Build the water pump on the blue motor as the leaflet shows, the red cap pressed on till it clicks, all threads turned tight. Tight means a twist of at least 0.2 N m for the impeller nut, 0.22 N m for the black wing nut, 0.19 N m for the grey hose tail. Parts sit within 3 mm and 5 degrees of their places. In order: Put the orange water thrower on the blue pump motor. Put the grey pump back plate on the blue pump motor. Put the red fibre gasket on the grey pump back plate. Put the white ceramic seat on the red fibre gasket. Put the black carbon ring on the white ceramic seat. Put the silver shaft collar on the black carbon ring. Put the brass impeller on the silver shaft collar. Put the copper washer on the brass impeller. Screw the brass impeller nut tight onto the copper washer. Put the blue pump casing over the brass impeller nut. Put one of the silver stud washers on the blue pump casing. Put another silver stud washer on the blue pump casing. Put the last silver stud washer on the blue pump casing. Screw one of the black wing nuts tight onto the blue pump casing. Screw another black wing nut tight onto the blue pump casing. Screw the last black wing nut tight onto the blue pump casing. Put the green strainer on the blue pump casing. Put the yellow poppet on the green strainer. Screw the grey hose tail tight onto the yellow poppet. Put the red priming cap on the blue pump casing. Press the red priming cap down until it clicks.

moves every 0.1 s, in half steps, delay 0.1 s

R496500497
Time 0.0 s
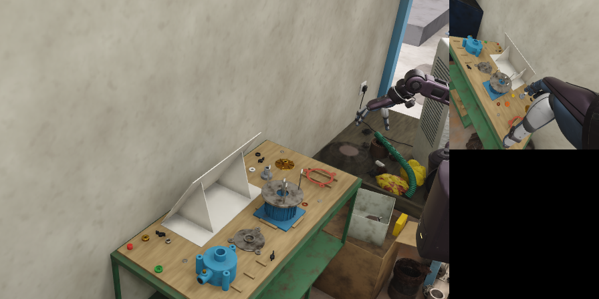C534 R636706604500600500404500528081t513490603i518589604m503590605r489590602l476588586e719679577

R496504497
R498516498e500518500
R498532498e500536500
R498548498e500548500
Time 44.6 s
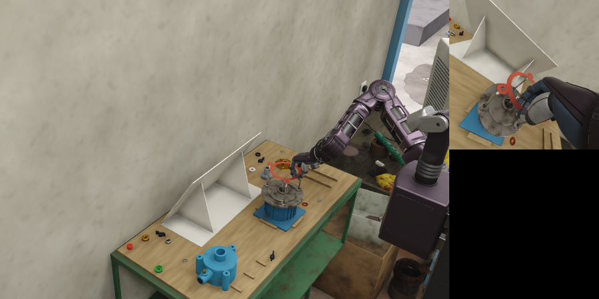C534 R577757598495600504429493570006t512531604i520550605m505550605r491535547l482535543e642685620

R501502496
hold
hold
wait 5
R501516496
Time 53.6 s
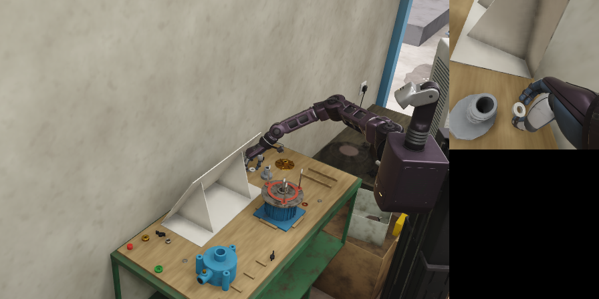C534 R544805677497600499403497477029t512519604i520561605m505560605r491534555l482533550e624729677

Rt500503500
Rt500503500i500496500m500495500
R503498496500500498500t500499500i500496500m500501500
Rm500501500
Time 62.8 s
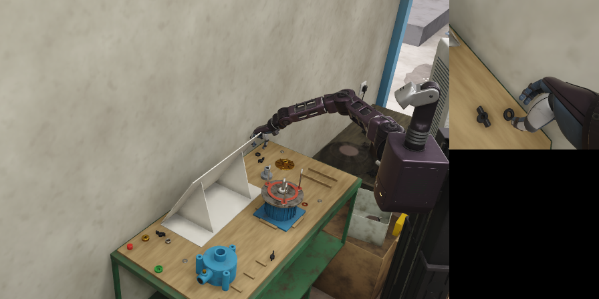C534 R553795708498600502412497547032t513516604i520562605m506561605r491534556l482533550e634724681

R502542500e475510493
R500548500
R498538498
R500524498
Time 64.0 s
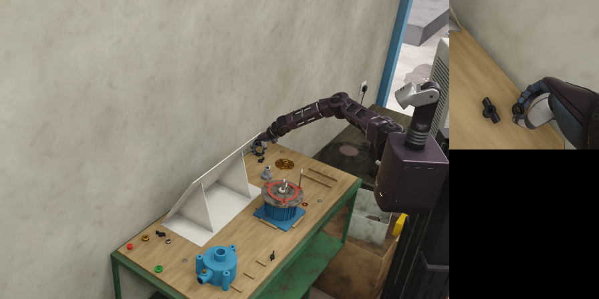C534 R553806709498600501412497547019t512521605i520553606m506552606r491534556l482533550e628727679

Rt501511497i499496499m499496498r500500498l500500498
Rt501514496i499494498m500495497r500500497
Rm500495498l501500498
Rt501513497i499493498m500494498r500500498l501500498
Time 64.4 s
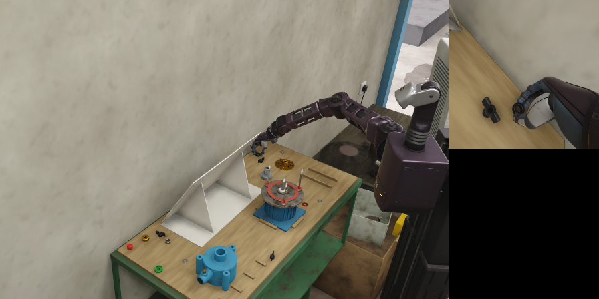C534 R553806709498600501412497547017t513523604i520554605m505552605r491534553l482533548e628727679

R501486496r500500498
R501462492500498500500r500500498l500500498
R504436476500492502500
R509418453500484502500r500500498l500500498
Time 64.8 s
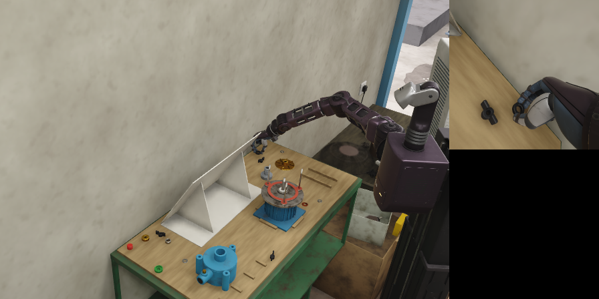C534 R553801708498600501411497546017t513523605i520554606m505552605r491533551l482533546e630726680

R511410431500478500500t500509498i500494499m500496499r500501498
R512412415500472500500t500510497i499494498m500495498r500501498l500501498
R511418407500468500500t500512497i499493498r500501498
R513422407500468500500t501513497m499494498
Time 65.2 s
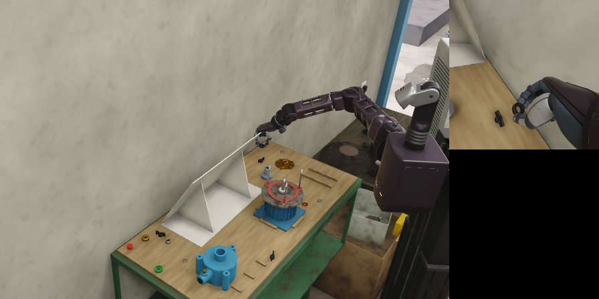C534 R555784694497600501405497531017t512523605i520553606m506552605r492534549l482534544e641721683

R514420405498468498500r500501499l500501499
R514422405498468498500
R512422405498468498500r500501499
R512422405498468500500
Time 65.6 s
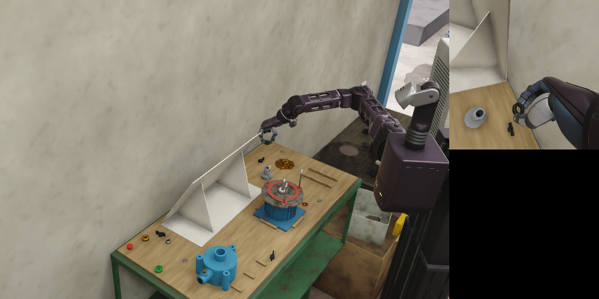C534 R558769676497600501401497510017t512523605i520553606m505552606r492535547l481535543e648720684

R513424401498466500500
R513430397498464500500
R512446390500462498500
R514466385500460498500
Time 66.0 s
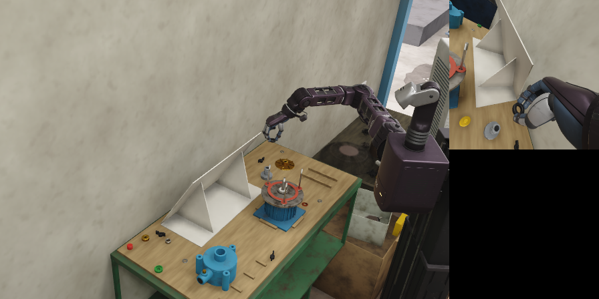C534 R560754657497600500401497487017t512523605i520553606m505552606r492535547l481535543e648719683

R514488381498460500500e471482494
R517504379498460500500e467482494
R516512381498460500500e455480490
R516518381498460500500
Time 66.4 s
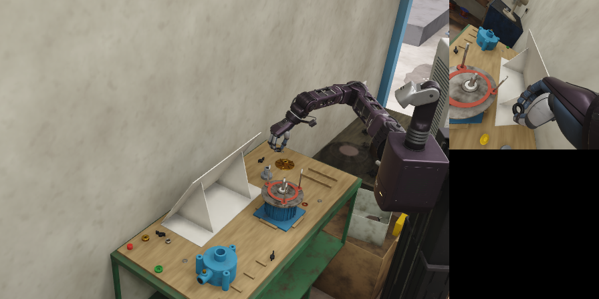C534 R564752634497600500408497460017t512523605i520553606m505552606r492535547l481535543e641715682

R515518389498462500500
R515520401500466500500
R511518421500472500500
R507514440498480500500
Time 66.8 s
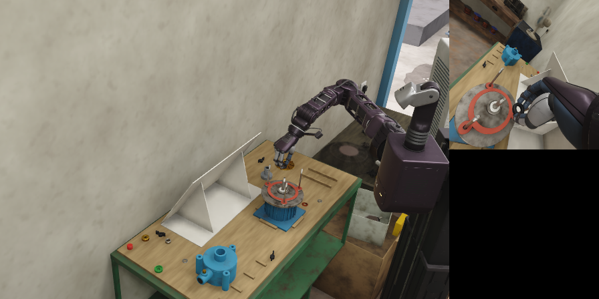C534 R566756613497600499421497439017t512523605i520553606m505552606r492535547l481535543e630712679

R505510462498488500500
R504504480
hold
R500500498500500500500
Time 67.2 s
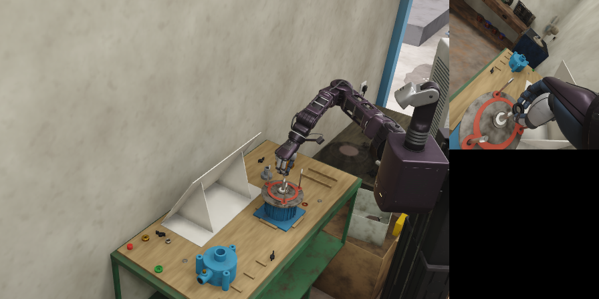C534 R567758606498600498426497433017t512523605i520553606m505552606r492535547l481535543e624711677

hold
hold
R500508498502500500500
R500518498502500502500
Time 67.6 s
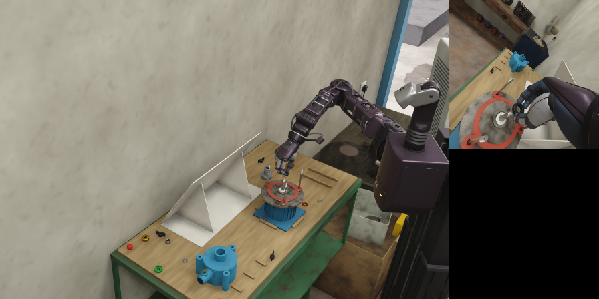C534 R567758606498600498426497433017t512523605i520553606m505552606r492535547l481535543e624711677

R500524498502500502500
R500524500
R500524498
R500524498e496502497
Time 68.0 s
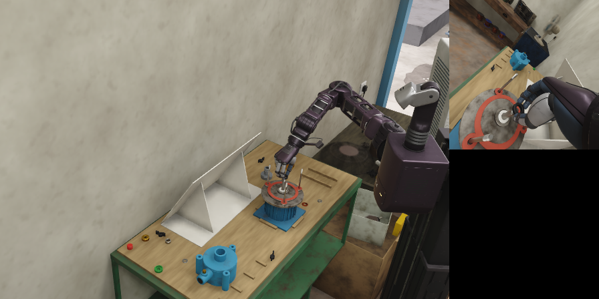C534 R567763607497600499426497433017t512523605i520553606m505552606r492535547l481535543e624713677

R501524496
R500522498
R502530498
R502536498
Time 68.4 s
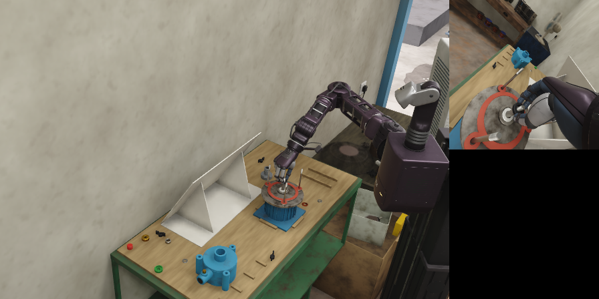C534 R567768607497600499426497433017t512523605i520553606m505552606r492535547l481535543e623714677

R502538498
R501532496t501510497i499494498m500496498r500501500
R501520496t500503499i500498499m500499499r500501500
R500510498t500499500i500501500m500501500r500499500
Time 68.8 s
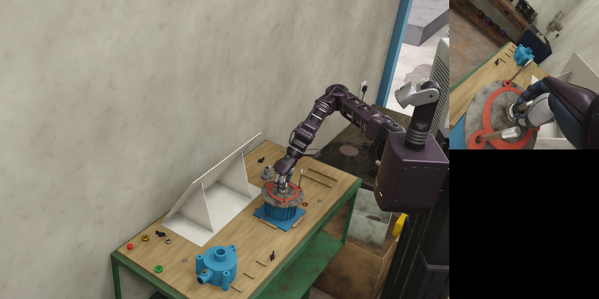C534 R567775606497600499426497433017t512523605i520553605m505552605r492536547l481535543e622717677

Rt500497500i500504500m500503500r500499500
R500500498t500496500i500505500m500505500
Rt501494500i500507500m500508500r500499503l500499503
Rt501497500i500504500
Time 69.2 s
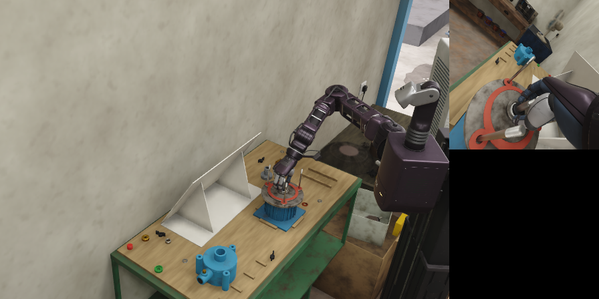C534 R567776607497600499426497433025t512519605i520558605m505556605r492535547l481535543e622717677

Rt501500500m500503500r500499506l501498505
Rl500500503
Rr500499503l500500502
R500486498r500500502l500500501
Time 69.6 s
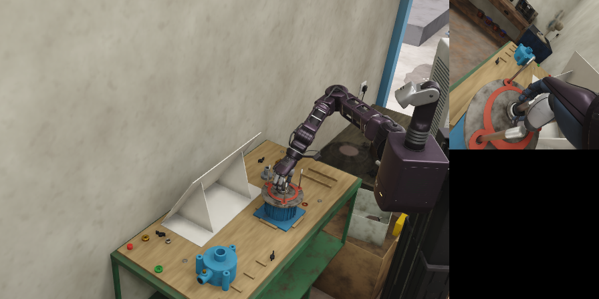C534 R567776607497600499426497433030t513518605i520561605m505561605r492534553l482533548e622717677

R500466498m501500500r500500502l501499502
R498438500500502500500t500501500i500499500m501499500
R491414502500506500500
R475406512500514500500m500499500
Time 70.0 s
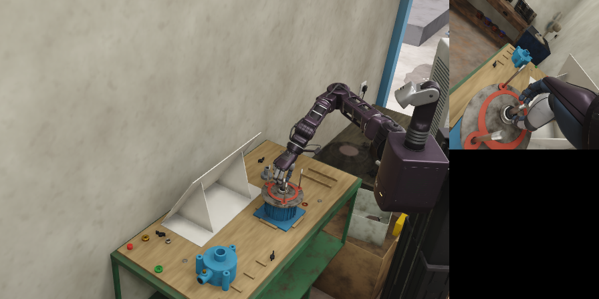C534 R566767607497600499425497433029t513518605i520560605m506560605r492533555l482533550e623715677

R454414526500524500500e501462496
R440428536500532498500
R438444539500536498500
R442452540500540500500
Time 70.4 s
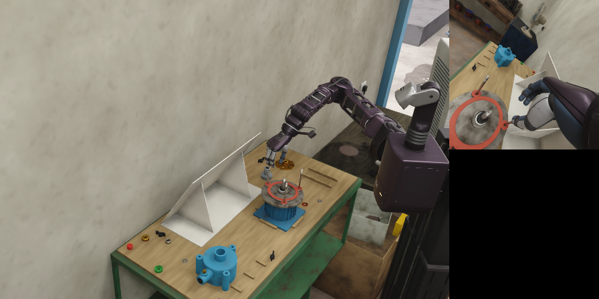C534 R557751613497600499415497447028t513519605i520560605m506560605r492533555l482533550e623708676

R450456539502540502500
R460456537502540502500
R469456535500540500500
R477460534500540500500
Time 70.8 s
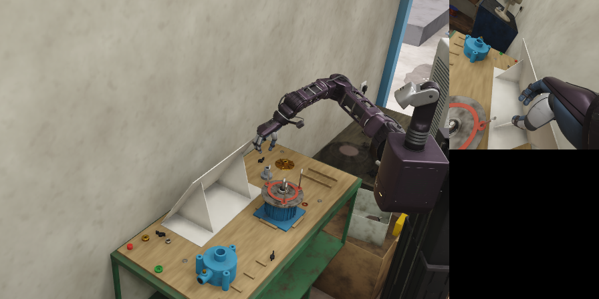C534 R547742621497600500404497473028t513519605i520560605m505560605r492533555l482533550e620705674

R488468532500538500500
R498474532502538500500
R507482530500540500500
R517492528500540502500e517488505
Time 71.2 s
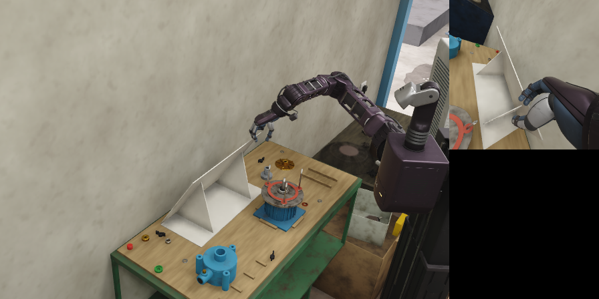C534 R545736628497600500400497499028t513519605i520560605m505560605r492533555l482533550e620702673

R530502526500540500500e523484506
R538512523502536500500e525486507
R543520520502534500500e525492509
R540528516500528500500e523496508
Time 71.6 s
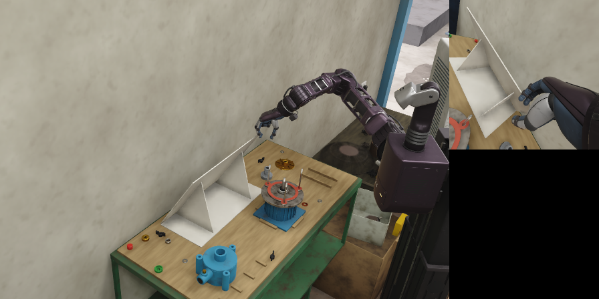C534 R551737634497600501403497526028t513519605i520560605m505560605r492533555l482533550e623699674

R535530511500524498500e519496508
R525524507500516498500e513496505
hold
hold
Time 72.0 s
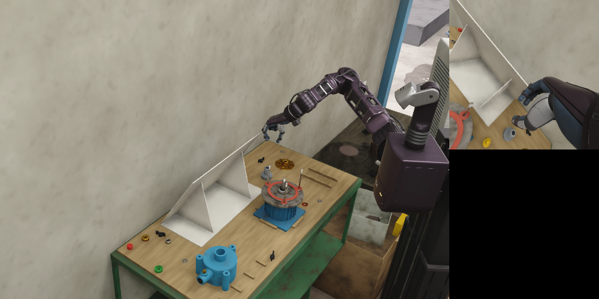C534 R557742636497600501408497540028t513519605i520560605m505560605r492533555l482533550e627698675

hold
hold
B501503499
B504508498
B507514496
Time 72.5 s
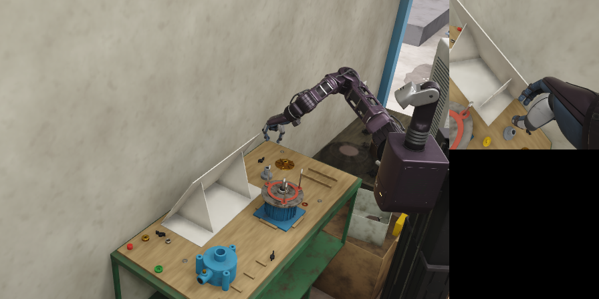C534 R557742636497600501408497540028t513519605i520560605m505560605r492533555l482533550e627698675

B511520494
B514526492
B516532491
B518537490
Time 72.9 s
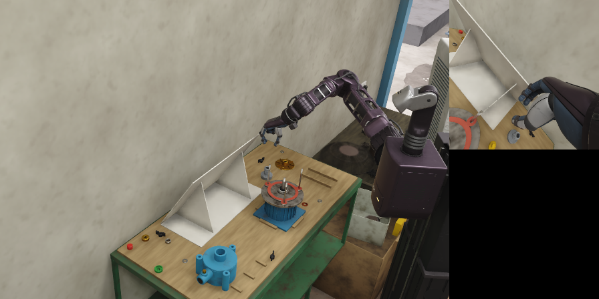C534 R553742629497600501409497542028t513519605i520560605m505560605r492533555l482533550e624698668

B521542488
R501500496 B525546487
B527550486
B529555485
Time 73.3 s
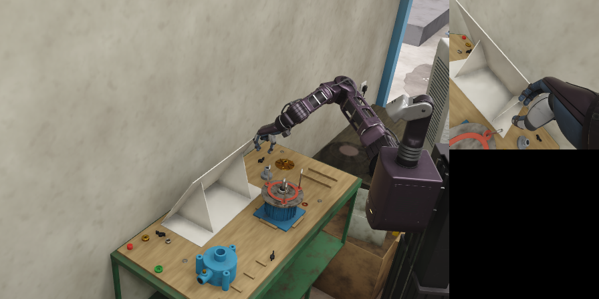C534 R546742616497600501411497545028t513519605i520560605m505560605r492533555l482533550e619698653

B530558483
B532560482
B533563482
B534566481
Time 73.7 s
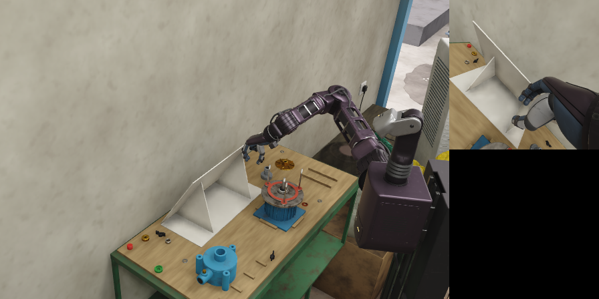C534 R535742598498600501413497549028t513519605i520560605m505560605r492533555l482533550e609698633

B535568481
B536567481
B536568481
B536568480
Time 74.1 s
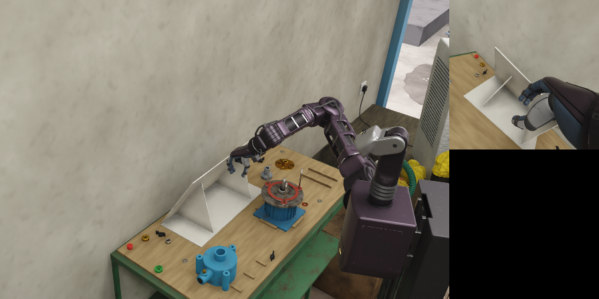C534 R520742578498600502416497554028t513519605i520560605m505560605r492533555l482533550e597698609

B536569480
B536567480
B535565481
B533563482
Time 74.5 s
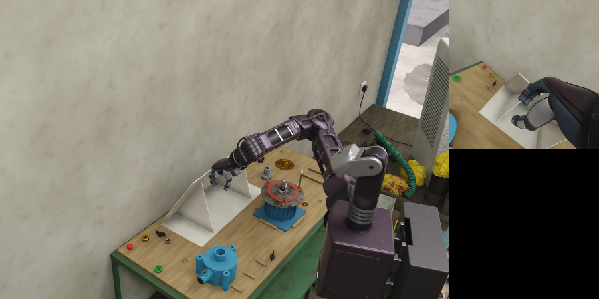C534 R505742560498600502419497558028t513519605i520560605m505560605r492533555l482533550e584698586

B531560483
B530558484
B528553485
B526549486
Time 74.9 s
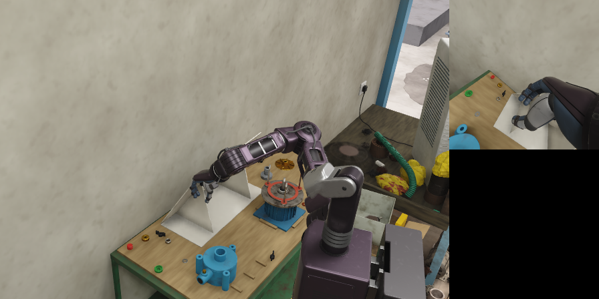C534 R491742544498600502422497562028t513519605i520560605m505560605r492533555l482533550e571698566

B524545487
B521541488
B518536489
B516530491
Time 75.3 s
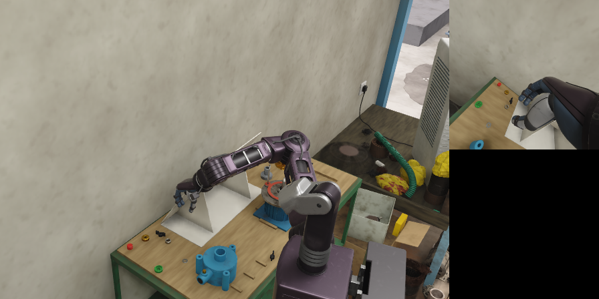C534 R480743533498600502424497565028t513519605i520560605m505560605r492533555l482533550e560698551

B513525493
B510519495
B506514496
B503507498
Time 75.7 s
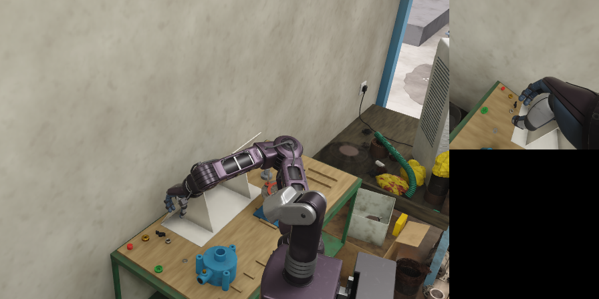C534 R474742527498600502425497567028t513519605i520560605m505560605r492533555l482533550e554698543

hold
hold
hold
hold
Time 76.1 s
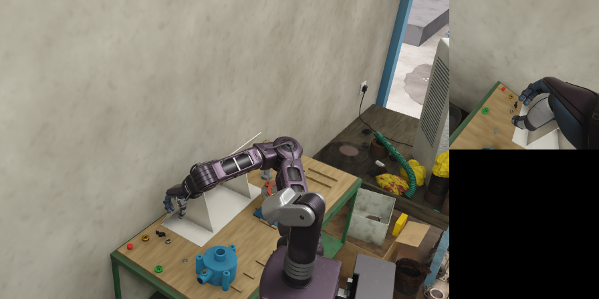C534 R474742527498600502426497567028t513519605i520560605m505560605r492533555l482533550e553698542

hold
hold
hold
hold
